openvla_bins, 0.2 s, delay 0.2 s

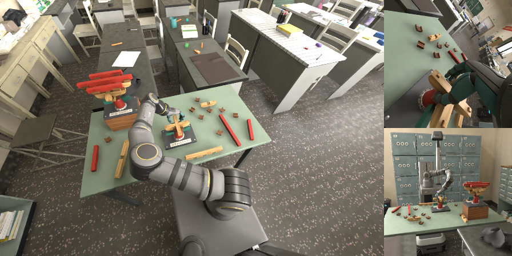R -94 -46 801, 1 60 80, 93 -29 21, 45, tips 11 9 104, 18 66 105, 3 67 105. Base. Head -17 55. Camera 765, 0 -58 -82

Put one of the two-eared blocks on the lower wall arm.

128 128 128 128 128 128 113 128 129 128 128 128 128 128 128 128 128 128 128 128 128
